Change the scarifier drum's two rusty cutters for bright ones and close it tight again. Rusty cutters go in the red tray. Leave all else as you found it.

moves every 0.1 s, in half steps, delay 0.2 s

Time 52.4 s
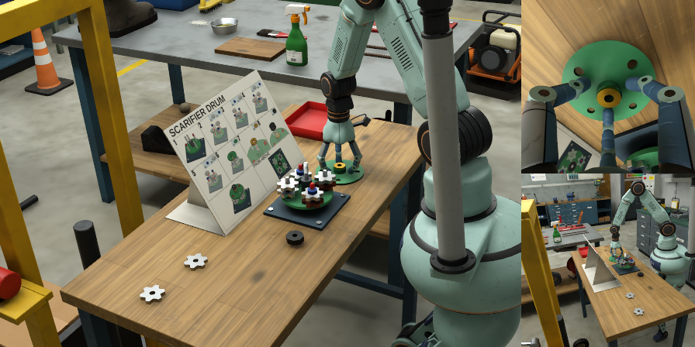C529 R536734661500600500495500400054t500465647i530518646m470518646e556597621

R501458492500506500500
R501444478500520500500
R500444458500540500500
R501456437500560500500
R502468421500576500500
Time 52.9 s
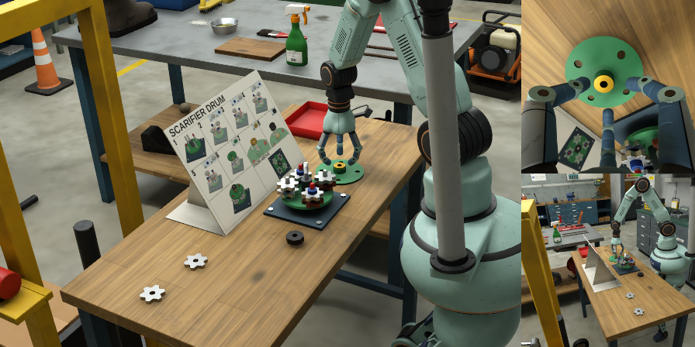C529 R536722656500600501479501402054t500464647i530518646m470518646e561589611

R501472411500588500500
R498472407498596500500
R495472410498594500500
R487472415498594500500
R478474422498596500500
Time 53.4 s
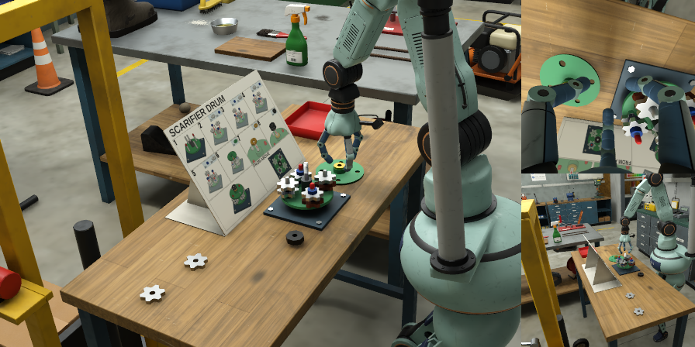C529 R536714633500600502415501448054t500464647i530518646m470518646e569581593

R468474432498596500500
R459472441498596500500
R452470447498596500500
R446472451498596502500
R445480454498594502500
